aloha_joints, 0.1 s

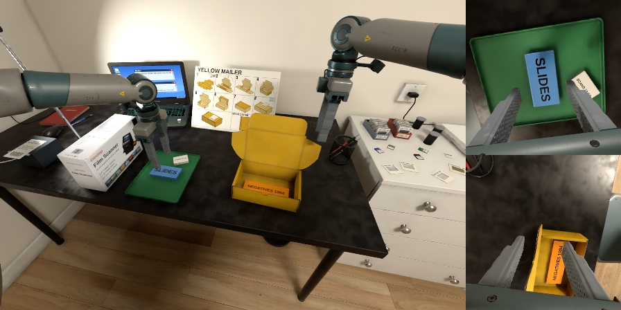R joints 109 21 -104 68 -65 95 -41, 694 -141 220, -12 1 -99, -99 6 12, 60. L joints 109 54 -118 96 -80 77 -51, 618 387 85, 0 0 -100, 100 1 0, 72. Torso joints 564. Base. Head 12 40. Camera 139 19 559, 75 16 -65, 21 -98 0
[1.909, 0.935, -2.057, 1.682, -1.398, 1.343, -0.884, 0.56, 1.909, 0.362, -1.822, 1.193, -1.141, 1.651, -0.718, 0.47, 0.564, 0.000, 0.000, 0.000, 0.210, 0.697]

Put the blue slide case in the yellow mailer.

[1.885, 0.933, -2.063, 1.681, -1.412, 1.319, -0.880, 0.56, 1.909, 0.362, -1.822, 1.193, -1.141, 1.651, -0.718, 0.47, 0.564, 0.000, 0.000, 0.000, 0.208, 0.697]
